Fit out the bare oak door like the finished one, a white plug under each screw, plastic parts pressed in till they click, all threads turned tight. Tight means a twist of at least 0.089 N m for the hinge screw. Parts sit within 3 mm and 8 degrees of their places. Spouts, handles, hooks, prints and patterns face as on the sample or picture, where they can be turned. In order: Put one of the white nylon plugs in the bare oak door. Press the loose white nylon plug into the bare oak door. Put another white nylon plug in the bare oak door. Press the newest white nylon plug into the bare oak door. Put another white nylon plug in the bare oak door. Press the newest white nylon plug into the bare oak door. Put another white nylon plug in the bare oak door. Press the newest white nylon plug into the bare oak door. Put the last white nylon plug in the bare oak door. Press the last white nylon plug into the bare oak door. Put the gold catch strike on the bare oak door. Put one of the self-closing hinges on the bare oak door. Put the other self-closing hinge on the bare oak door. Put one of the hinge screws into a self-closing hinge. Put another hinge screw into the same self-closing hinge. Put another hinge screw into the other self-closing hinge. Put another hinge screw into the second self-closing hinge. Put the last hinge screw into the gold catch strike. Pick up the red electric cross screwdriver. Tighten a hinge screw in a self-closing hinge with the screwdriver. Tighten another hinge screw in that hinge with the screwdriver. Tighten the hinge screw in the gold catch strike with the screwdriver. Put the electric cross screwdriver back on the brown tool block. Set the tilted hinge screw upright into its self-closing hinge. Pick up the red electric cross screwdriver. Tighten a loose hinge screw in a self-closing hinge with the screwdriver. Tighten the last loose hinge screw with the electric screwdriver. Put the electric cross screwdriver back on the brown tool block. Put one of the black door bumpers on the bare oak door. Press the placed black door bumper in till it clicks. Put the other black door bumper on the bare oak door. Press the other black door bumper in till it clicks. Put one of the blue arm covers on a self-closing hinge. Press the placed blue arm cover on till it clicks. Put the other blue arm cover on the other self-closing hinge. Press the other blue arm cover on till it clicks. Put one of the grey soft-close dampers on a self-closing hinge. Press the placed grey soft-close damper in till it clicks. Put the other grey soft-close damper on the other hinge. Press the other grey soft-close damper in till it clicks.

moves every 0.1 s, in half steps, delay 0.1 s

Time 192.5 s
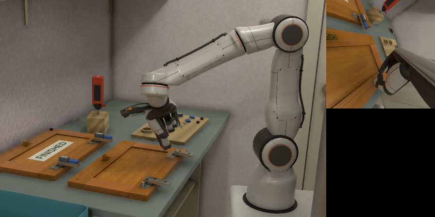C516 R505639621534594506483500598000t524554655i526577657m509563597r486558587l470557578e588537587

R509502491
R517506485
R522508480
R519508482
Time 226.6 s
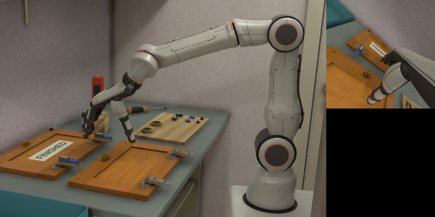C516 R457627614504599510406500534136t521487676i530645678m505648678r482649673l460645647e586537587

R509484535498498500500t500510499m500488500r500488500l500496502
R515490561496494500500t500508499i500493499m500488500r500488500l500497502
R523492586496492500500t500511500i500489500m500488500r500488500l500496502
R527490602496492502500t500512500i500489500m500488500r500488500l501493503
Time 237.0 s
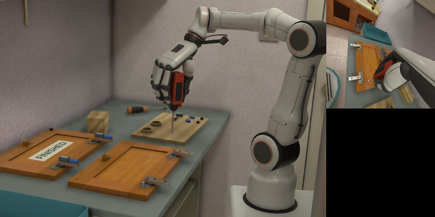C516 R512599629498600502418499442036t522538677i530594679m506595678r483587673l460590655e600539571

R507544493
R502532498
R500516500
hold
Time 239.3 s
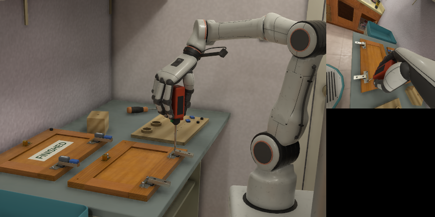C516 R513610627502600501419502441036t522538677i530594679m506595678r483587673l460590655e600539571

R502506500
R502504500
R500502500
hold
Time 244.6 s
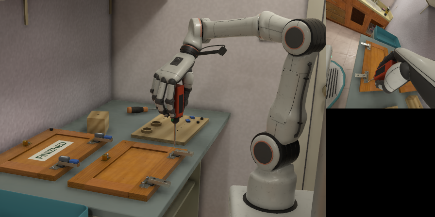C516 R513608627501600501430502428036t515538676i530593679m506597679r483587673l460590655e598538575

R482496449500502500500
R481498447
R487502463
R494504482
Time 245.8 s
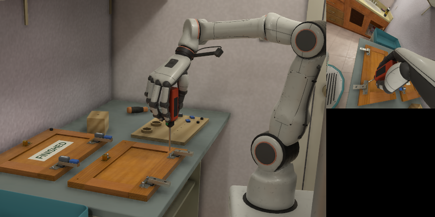C516 R508608614501600501430502429036t511538675i530592679m507598679r483587673l460590655e603539573

R502498500498500502500
R504502500
R506504499496500502500
R506504499496500502500
R504504500
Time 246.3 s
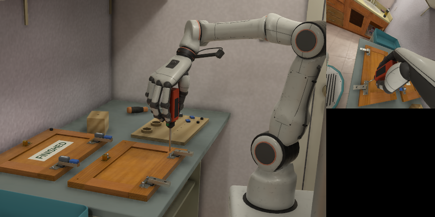C516 R509609614500600499430499429036t511538675i530592679m507598679r483587673l460590655e603539572

R502504500t507535489
R500506500
R500508500
hold
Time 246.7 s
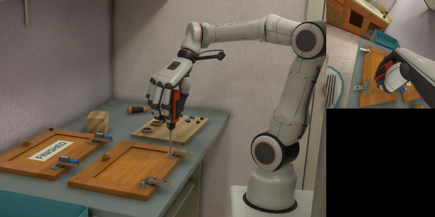C516 R509610614499600498430498429036t512538675i530592679m507598679r483587673l460590655e603539572

hold
hold
R500508500
R500512500
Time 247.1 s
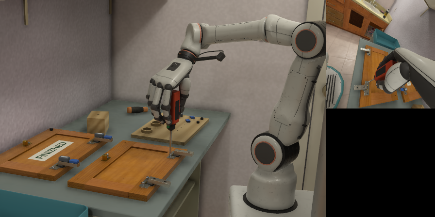C516 R509611614499600498430498429036t512538675i530592679m507598679r483587673l460590655e603539572

R500516502
R500516502
R502518502t513536489i499479493
R502518500
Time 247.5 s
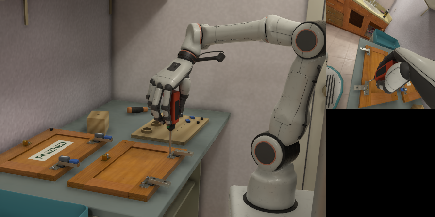C516 R509611614499600498430498429036t511538675i530592678m507598679r483587673l460590655e603539572

hold
R500518500
hold
R500518502
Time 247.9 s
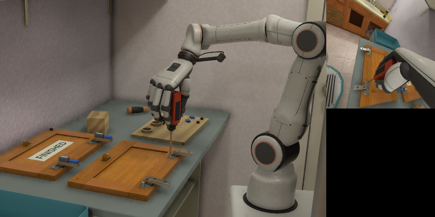C516 R509611614499600499429498429036t517538676i530593679m507597678r483587673l460590655e604539572

R500518502
R500518500
hold
R502518500
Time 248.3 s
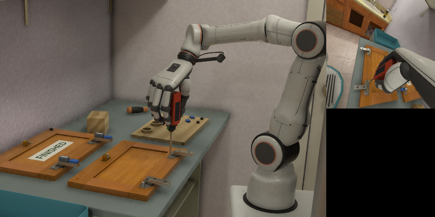C516 R509612614499600499430499429036t517538676i530593679m507597678r483587673l460590655e603539572

R502518500498500500500
R500518500
R500518500
R500518500
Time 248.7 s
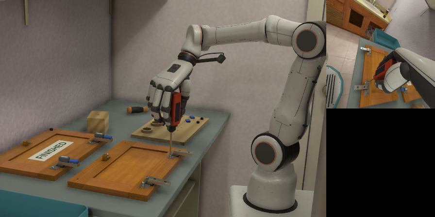C516 R509612614499600499429498429036t517538676i530593679m507597678r483587673l460590655e603539572

hold
R500518500
R500518500
R500518500
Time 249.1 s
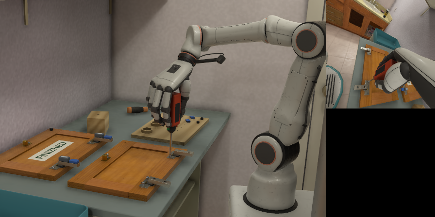C516 R509612614499600499429498429036t517538676i530593679m507597678r483587673l460590655e603539572

R500518500
hold
R500518500
R500518500
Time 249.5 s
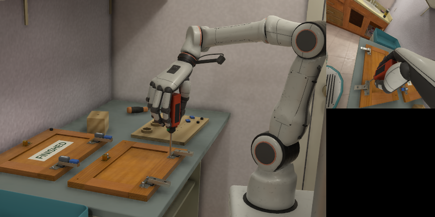C516 R509613614499600499429498429036t517538676i530593679m507597678r483587673l460590655e603539572

hold
hold
hold
R500516502500502498500
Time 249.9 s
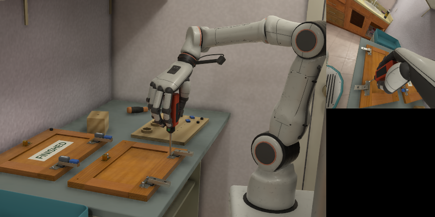C516 R509613614499600498431498428035t508539675i531591678m508600678r483587673l460590655e603539572

R500514502500492498500
R500512504498480498500
R500506504498472498500
R500500502500474500500t512536489i498478493m499484496
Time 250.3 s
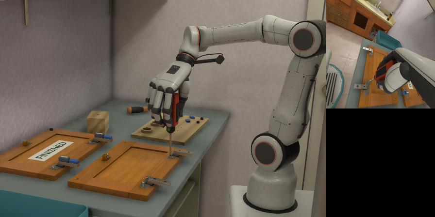C516 R509613614499600498437498422036t511539675i530592678m507599678r483587673l460590655e601538574

R502494500500484500500
R502488500t506537488m500487496
R500486500
hold
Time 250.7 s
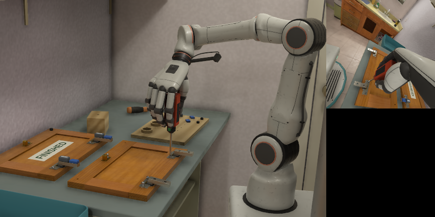C516 R509612614499600499448498415036t516538676i530593679m506597679r483587673l460590655e598538577

Rt504537488
hold
hold
R500492500t504536488
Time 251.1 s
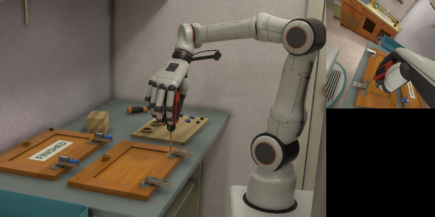C516 R509611614499600498447498415036t514538676i529593679m506598679r483587673l460590655e598538577

R500486500
R500480498
R499478494t504536488i500477492
R494482478
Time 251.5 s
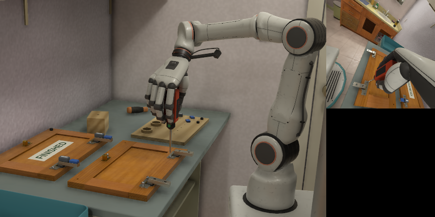C516 R509609614499600498447498415036t512538675i529592679m506598679r483587673l460590655e598538577

R486490459t503535488m500486495
R476496432500502500500
R468496412
R463496401498504502500t506535489i498479493m500484495
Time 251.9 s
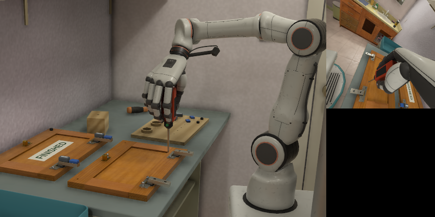C516 R506607606500600499447499415036t510539675i531591678m507599679r483587673l460590655e602538576

R463496397498504502500
R463498397498504502500
R465498401
R470496412496502504500
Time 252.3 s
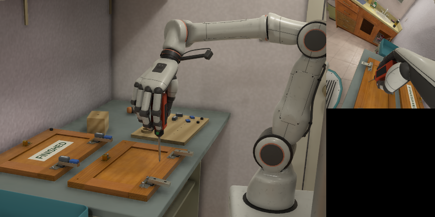C516 R499607584502600499445500417036t509539675i530591678m507599679r483587673l460590655e608539579

R476496430496502504500
R484500457496502504500
R492504481
R497504494
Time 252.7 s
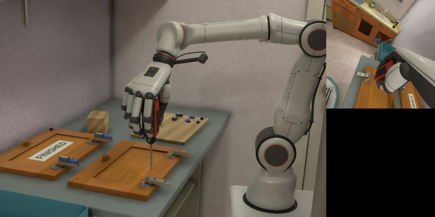C516 R494607569501600499444500417036t509539675i530591678m507599679r483587673l460590655e608539583

R500500500
hold
Rt505534489
hold
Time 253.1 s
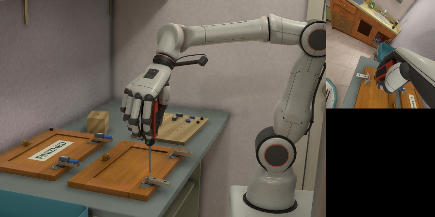C516 R493608568500600498444498417036t509539675i530591678m507599679r483587673l460590655e609539583

hold
hold
hold
R502502502500500502500
R504506502500500504500
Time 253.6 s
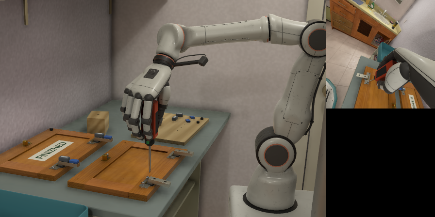C516 R493608568500600498443498418035t508539675i530591678m507599679r483587673l460590655e609539583

R504508500
R500508500
R500506502
R500506502
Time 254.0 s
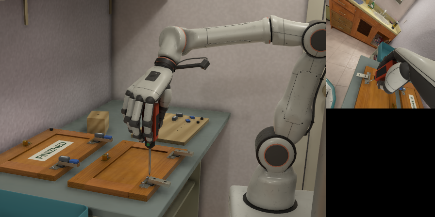C516 R493610568498600498443497418035t508539675i530591678m507599679r483587673l460590655e610539583

hold
hold
R502498500
hold
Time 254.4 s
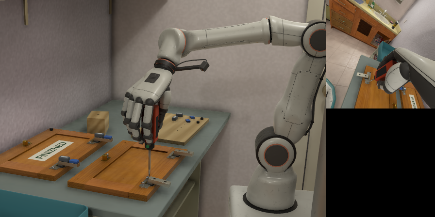C516 R493611568498600498444497418035t508539675i530591678m507599679r483587673l460590655e610539583

hold
R500498502
hold
R500498504
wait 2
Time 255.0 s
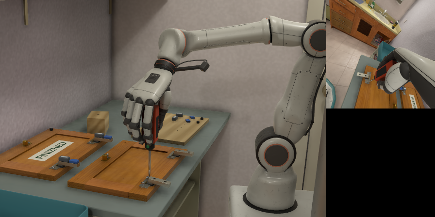C516 R493611568498600498444497417035t508539675i530591678m507599679r483587673l460590655e610539583

hold
R500500500
hold
hold
hold
